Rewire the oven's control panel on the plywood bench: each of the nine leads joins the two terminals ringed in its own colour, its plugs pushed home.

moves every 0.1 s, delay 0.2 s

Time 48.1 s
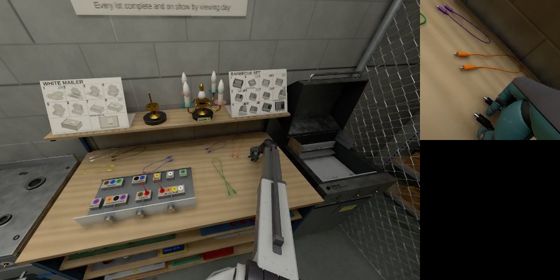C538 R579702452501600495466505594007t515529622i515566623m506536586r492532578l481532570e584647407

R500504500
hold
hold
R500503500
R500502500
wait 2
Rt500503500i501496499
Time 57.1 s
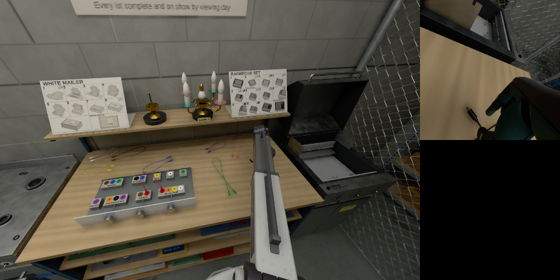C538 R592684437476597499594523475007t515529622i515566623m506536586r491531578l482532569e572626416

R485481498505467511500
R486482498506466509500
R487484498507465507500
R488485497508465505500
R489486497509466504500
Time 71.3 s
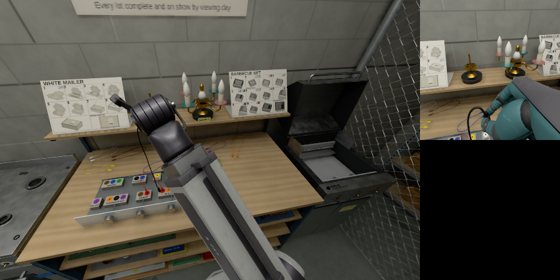C538 R444576356439578517526499596000t515545621i516567622m507533572r492529565l482531557e484556309

R466528472497503499500
R460531468497501497500t501510496i500493499l501500500
R460532470497501496500i501492499
R463528474498501496500r500500498
R467522478500501497500
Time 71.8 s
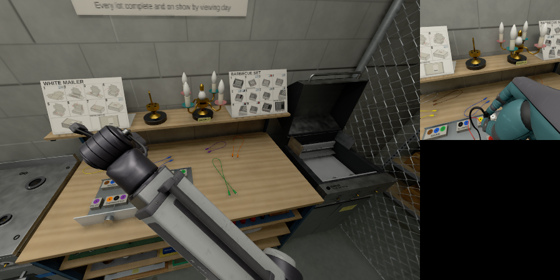C538 R424591340442580518535504594000t515545621i515567623m507533572r492529565l482531557e463568295

R474519480500501498500
R482519481500501498500t501509497i500493499
R484518483500502498500t501507497m500499499r500500499l501500501
R484515486501502499500t500504498i500496499m500499502r500500501l501500503
R490508492t500505498m500500503r500500503l501500505
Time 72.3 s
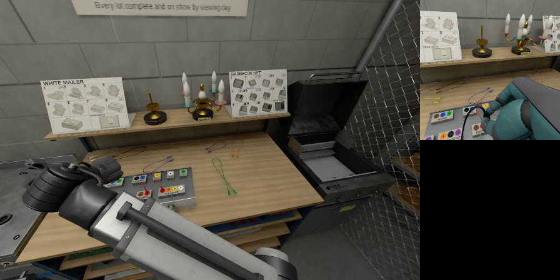C538 R410604328447583520538502592000t516545622i515567623m507533572r492529564l483531557e449576285

Rm500500504r499500504l501500505
R501500502m500500504l501500504
hold
hold
R501499501
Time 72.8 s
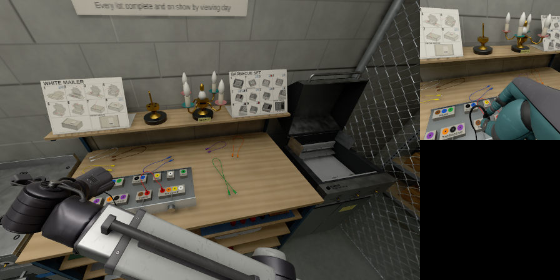C538 R406607325448583522540501592000t516544622i515566623m507533574r492529569l483531561e446578283

Rm500500504r500501500l501501502
R502498502
hold
hold
hold
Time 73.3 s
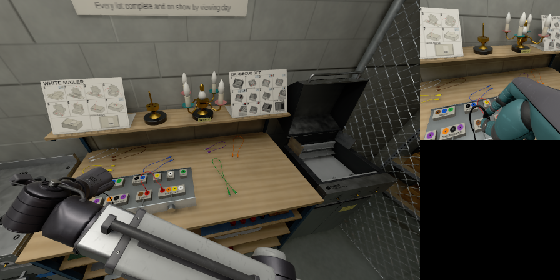C538 R406606325448583521540501592000t516543622i515566623m507533575r492530570l483531563e446577283

R498505507
R495511513500501500500
R490515521
R487516527
R487513531500502500500
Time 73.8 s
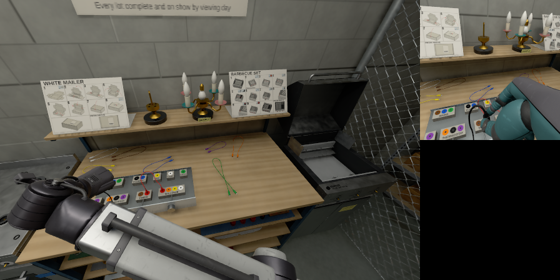C538 R404610328448583522540501592000t516543622i515566623m507533575r492530571l483531563e443581287

R490509531500503500500
R494505524500503500500t500507497i501496499m500500503
R497502516500502500500t499508497i501495499m500500502r500499498l501500500
R498501512500502500500t499507497r500499497
R498501510t499506498i500496499r500500498
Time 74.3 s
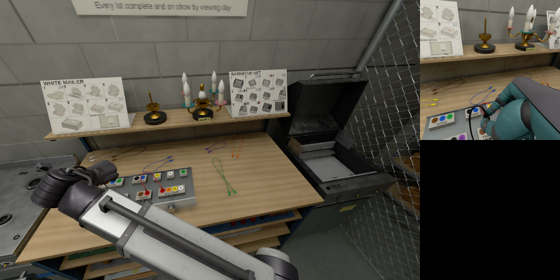C538 R399615342450583524544501590000t516544622i515567623m506533575r492530571l483531563e437584297

R499500510501501500500m500500503
R499500510501501500500l500500501
R499501509500502500500i501496500r499500500
R498501509
R498501510500501500500
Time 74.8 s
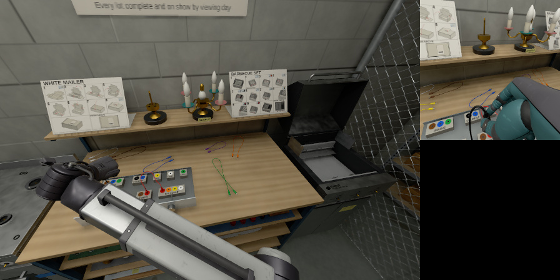C538 R397616347450583525546500589000t515544622i515567622m506534575r492530570l483531562e434584301

R499501510500501500500
R499501510
R499500510500501501500
R499500509500502501500
R499501510500502500500
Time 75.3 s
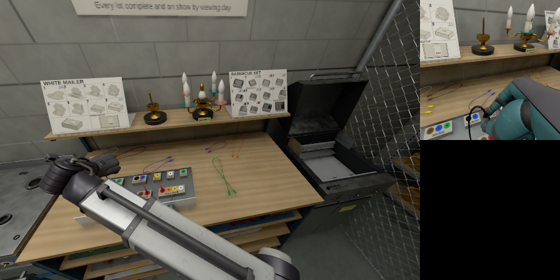C538 R396616351451583526548500588000t515544622i516567623m506534575r491530570l482531562e432584304

R498501511
R498501512500502500500
R497502515500503500500
R496504520500503500500
R492509532500506500500
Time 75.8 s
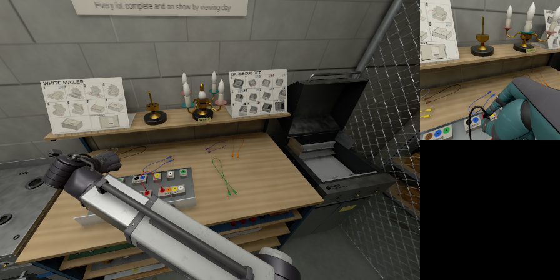C538 R395617356452583528551500586000t515544622i516567623m506534575r491530570l482531562e429585309

R489515544500509500500
R487521549500511500500
R488526548500513500500
R488531545500513500500
R489535542501513500500t500507497i500495499r500500499
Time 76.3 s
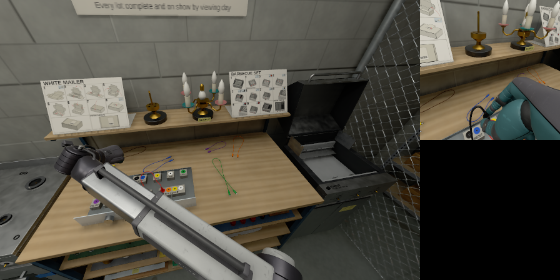C538 R390624374456583534561500579000t515544622i516567623m506534575r491530570l482531562e419589323

R491540537501513501500t500508497i500494499m500500502r500500498l501500500
R493544533500513500500t500509497i500493499m500499501r500500497l501500499
R496548526500512500500t500509496i501493499m501499500r500500496l501500498
R499551518500510500500m501499499r500500496
R505553506500508500500r500500496l501500499
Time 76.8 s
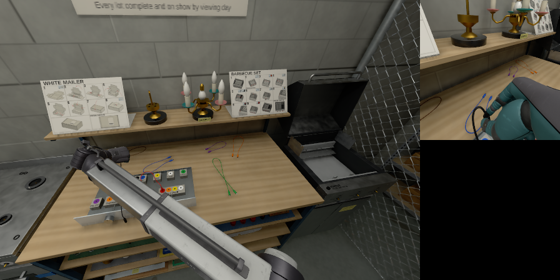C538 R384647397467583544580500560000t516544622i515567623m506534574r492530569l482531561e401611344

R508553497500505500500
R509548492500503500500
R507541492
R504532495
R502522499t500508497i501494499
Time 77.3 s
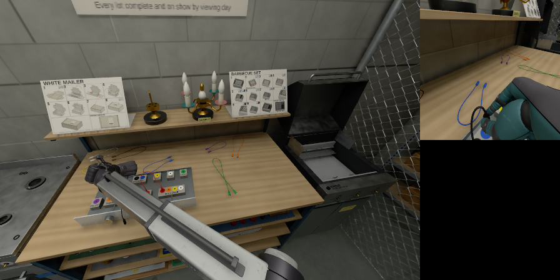C538 R387674397472583548586500551000t516544622i515566623m507533573r492530566l482530559e401634343

R500511501t500505498i500496499m500500501r499500500l501501502
Rm500500503r500500501l501501503
Rm500500504r500500502
Rl501500503
hold
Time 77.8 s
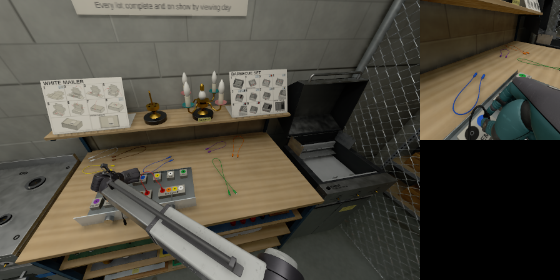C538 R387682396472583548586500551000t516544622i515567623m507534574r492530567l482531560e401639343

R501500501
hold
R500502503500500502500t500509497i501492499m500500504r499500500l501500502
R495505507500500505500t500514494i502487498m500499502r500500498l501500500
R492509511499500507500t501517493i503484497m500499499r500500496l501500498
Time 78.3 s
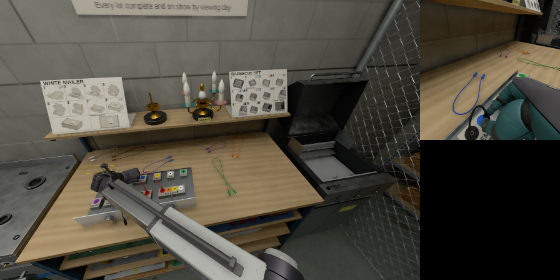C538 R387682397472583548586500551000t516544622i515567623m507534575r492530569l483531562e401640344

R490510513499499509500m500499497l501500497
R492510512499499508500t501517492r500499496l501500497
R496510507t501520490i502482495m501499497r500500496l501500498
R500509502t501517492i501485497r500499496l501500498
R501507500
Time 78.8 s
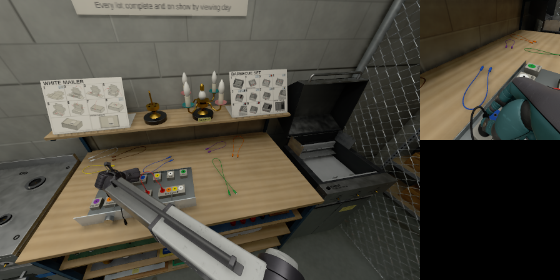C538 R383686401462579547585511551000t516545622i516566623m506534573r492530567l483530559e401642348

R501504500t502515493
Rt502516493
R501500501
hold
hold
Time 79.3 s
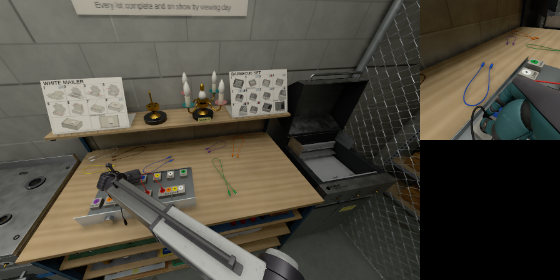C538 R383690402461579547585511551000t516544622i516565623m507533572r492529564l483530557e401645348

R501500501501500500500
R501500500503500500500
R500500500505500499500
R500500500506500499500
R501500500506501499500
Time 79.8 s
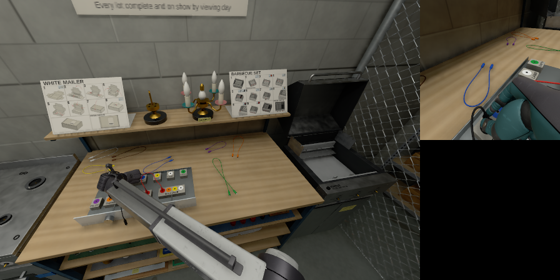C538 R383690402461578549585510552000t516544622i516565623m507533572r492529564l483530557e401646348

R501500500506500499500
R501501500506500498500
R501501500506500498500
R501500500504500499500
R501500501502500500500
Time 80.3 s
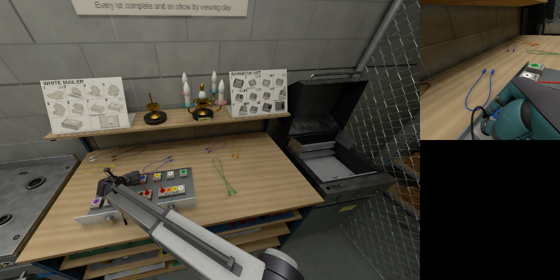C538 R383690402463573557585502552000t516544622i516565623m507533572r492529564l483530557e400650344

R500500501
hold
hold
hold
hold
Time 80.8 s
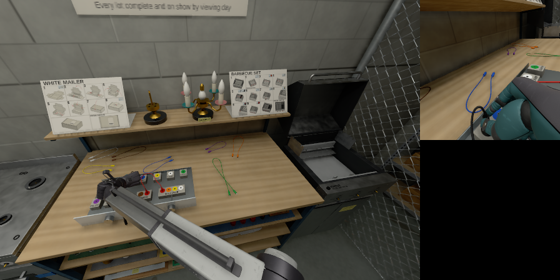C538 R383690402464571560585499552000t516544622i516565623m507533572r492529564l483530557e400652343

R501501500
R501503500t501516493i502487497m500499497
R500504501
R500505501i502488497
R501507501t501515494
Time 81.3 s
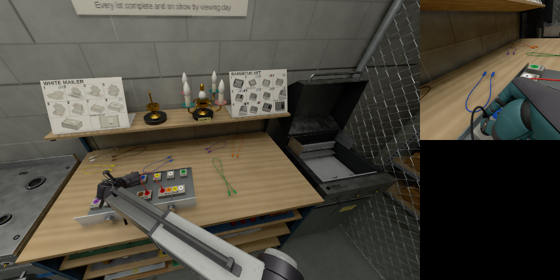C538 R383691401464571560585499552000t516544622i516565623m507533572r492529564l483530557e400653343

R501508501500500500500t501517492i502485496m500499498
R500509502t500518492i502480495
R500508502t501521489i503478494
Rt501523488i503475493
Rt501525486i505473491
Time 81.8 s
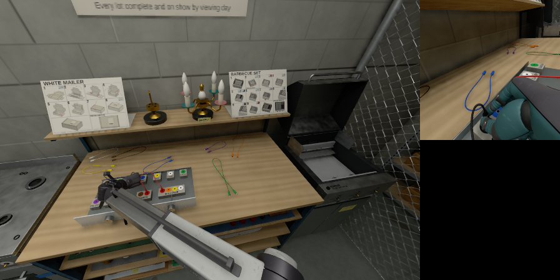C538 R382693402464571561585499552000t518546621i515566623m507533572r492529564l483530557e399655343

Rt501525486i505471491
Rt500524486
Rt501517491i496484494
R500500500501500499500t504520490i502479492m501499499
R499500499503500496500t505521489i504478492
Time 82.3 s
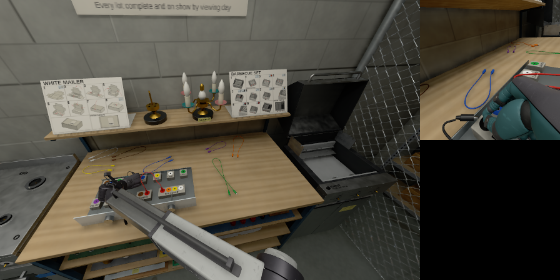C538 R381694402465571561586499551000t515552619i518559622m506534572r492529564l483530557e397655343

Rt505519488i503477491
Ri503477491m501498498
R501500501
Rt505516490i504480493m501499500r499500500l500500501
Rt503502497i501490497m501500506r499500503l501499504
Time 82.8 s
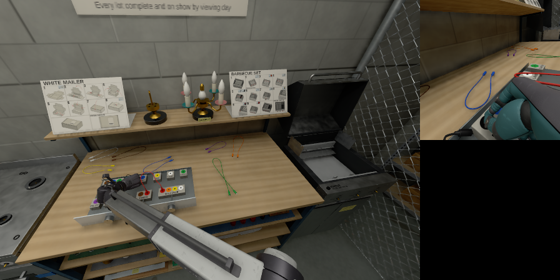C538 R382694401467571562585494552000t514551619i516559622m506534572r492529564l483530557e398657342

Rt501485501i498502500m500501512r499501510l500501508
Rt499480503i494508501m500501509l500502513
Rm500501506
Ri498506501m500502507r500501503l500502506
Ri498502500m500502506r500501503
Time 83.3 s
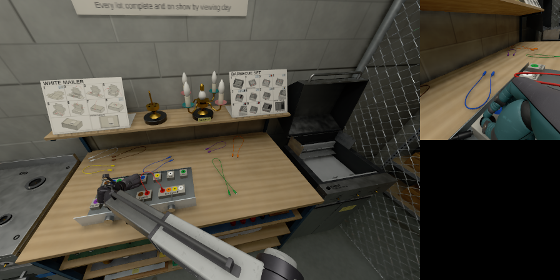C538 R382694401467571562585494552000t516540620i518559622m506534580r492529572l482530564e398657342

Rt500499500i499500500l500501502
Rr500501502
Rt500501500i500499500
hold
hold
Rl501500500
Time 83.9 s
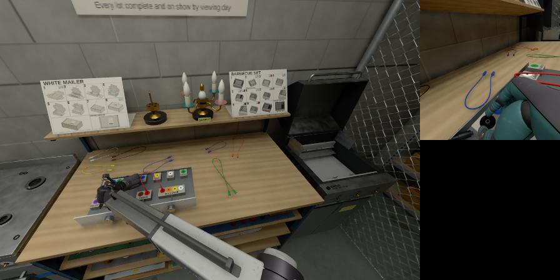C538 R382694401467571562585494552004t515531622i516564623m506536587r492531578l481532571e398657342

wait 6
Rt500497500i499502500
hold
hold
hold
hold
R500493501
R501485500
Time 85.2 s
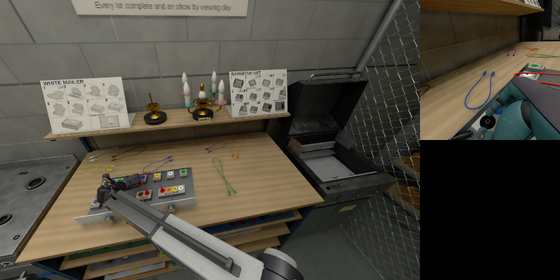C538 R382694401467571562585494552007t515529622i515566623m506536587r492531578l482532570e398657342

R505477494
R509474488
R511474484
R511478484
R507486490
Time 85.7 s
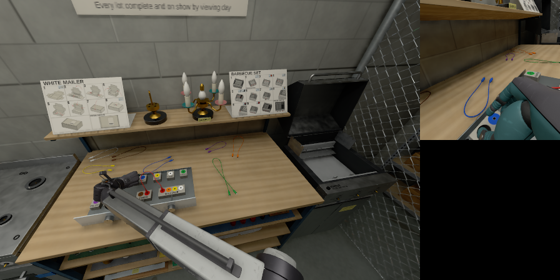C538 R384684397466571562585495552007t515529622i515566623m506536587r492531578l482532570e400650339

R503495497
hold
hold
R502485499
R506471493499500501500
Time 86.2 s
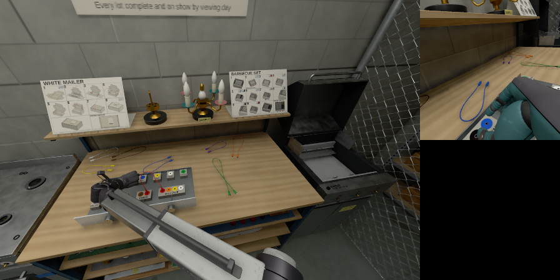C538 R387680394467571562585494552007t515529622i515566623m506536587r492531578l482532570e403644335

R517466476496501502500
R527470460492502503500
R532478449489502504500
R531488444487501503500
R526498441485500501500
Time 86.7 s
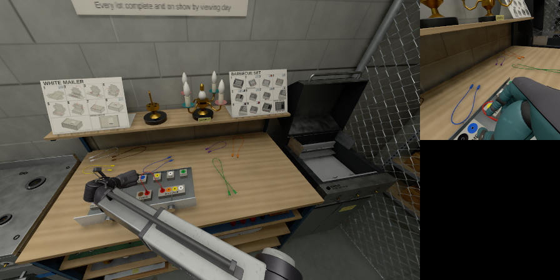C538 R396665378464575555586504551007t515529622i515566623m506536587r492531578l482532570e414627323

R520506441482500498500
R513516441480499496500
R505523442479498494500
R497530445479498492500
R491534450479497491500
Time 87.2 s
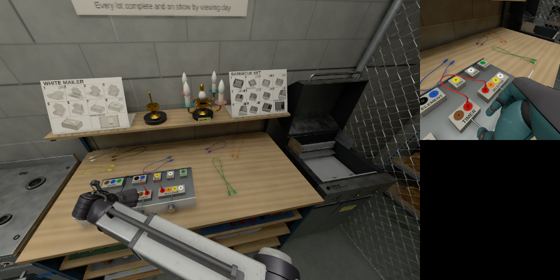C538 R405669348466588532586515549007t515529622i515566623m506536587r492531578l482532570e423622308

R487537459481497491500
R487537470485498492500
R491532483491499495500
R496525495496500498500
R499514500498500499500
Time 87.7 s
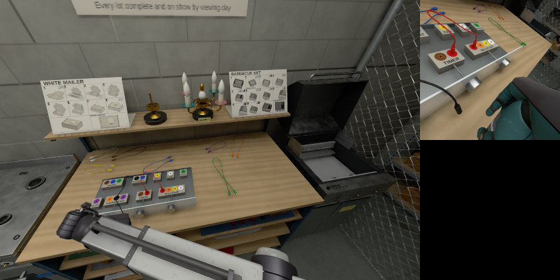C538 R401687324479598503587517547007t515529622i515566623m506536587r492531578l482532570e414630300

hold
R501500501
hold
R501499500
R504491494
R507482489
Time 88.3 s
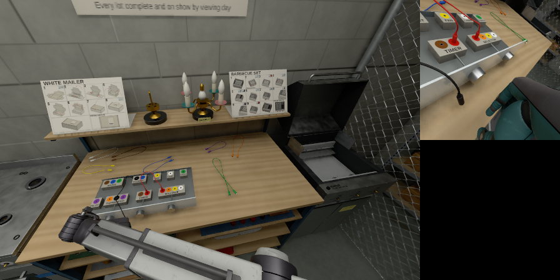C538 R400692323481598501587517547007t515529622i515566623m506536587r492531578l482532570e411636300

R508481488
R506486491
R503493496
hold
hold
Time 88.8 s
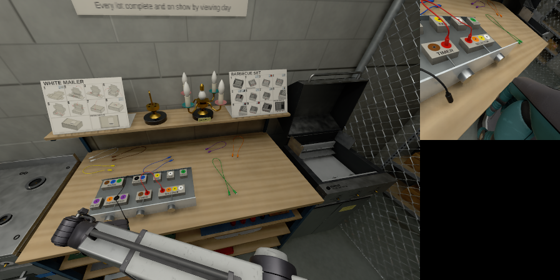C538 R403685318481598501587517547007t515529622i515566623m506536587r492531578l482532570e414630296

R498505509501499498500
R495510516503499497500
R492512520504499496500
R493512520504499496500
R493513519504499496500
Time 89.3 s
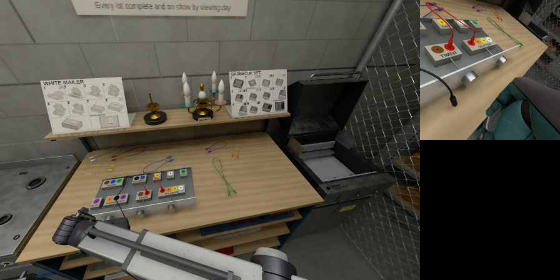C538 R401688322484599503587513548007t515529622i515566623m506536587r492531578l482532570e412632297

R493512519504499496500
R493512519504499496500
R493512518504500496500
R494509515503500498500
R496505511
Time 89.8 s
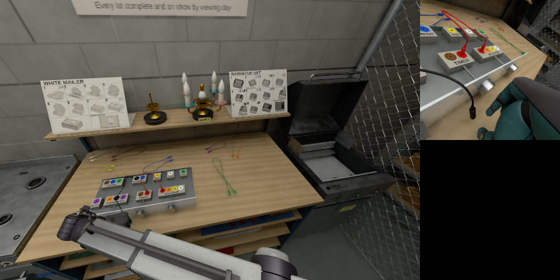C538 R397695333492599511587501550007t515529622i515566623m506536587r492531578l482532570e402642304

R497503507
R498502506
R499502504
R500501503
hold
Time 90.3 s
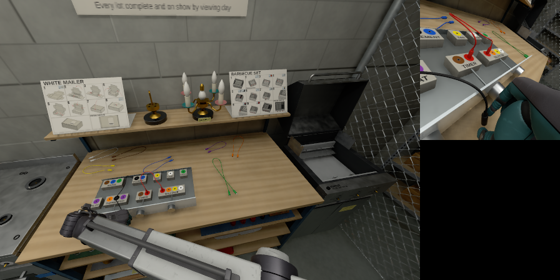C538 R395698337493599512587500550007t515529622i515566623m506536587r492531578l482532570e400644307

hold
hold
Rt500504500
Rt500505500i500499500
hold
Rt500504500i500498500
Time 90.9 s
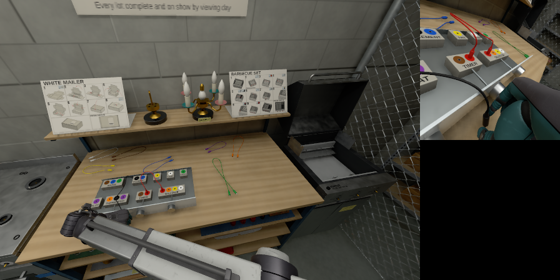C538 R395698337493599512587500550006t515530622i515566623m506536587r492531578l482532570e400644307

Rt500504500i500498500
Ri500497499
Rt500503500i501496499
Rt500503500i500498499
Rt500503500i500503500
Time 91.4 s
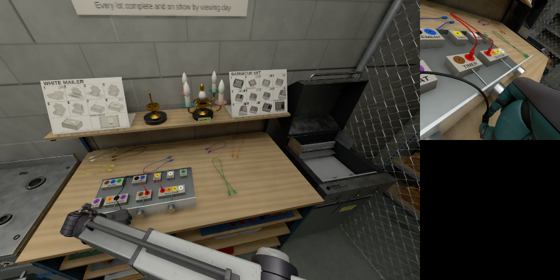C538 R395698337493599512587500550000t515536622i516562622m506536587r492531578l482532570e400644307

Rt500502499i499505501
Rt501505498i500499500m500499497r500499497l501500498
Ri500498500m500498496r500499496l501499496
R500499501t501505498i501495499m500498496r500499496l502499496
R500497501m500498496r500499496l502499496
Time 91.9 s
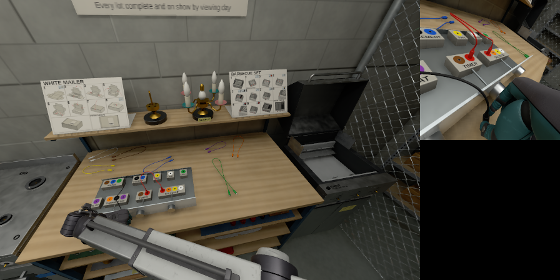C538 R395698337493599512587500550000t515540621i515564622m506536586r492531577l482532569e400644307

R501495501t500503499i500498500m500498496r500499496l501499496
R501494501m501498496r500499496
R501493501m501499496r500499496l501500497
R501492501t500505499i501496499m501499496r500499496
R501493501t500506499i501494499m500499496r500499496l501500498
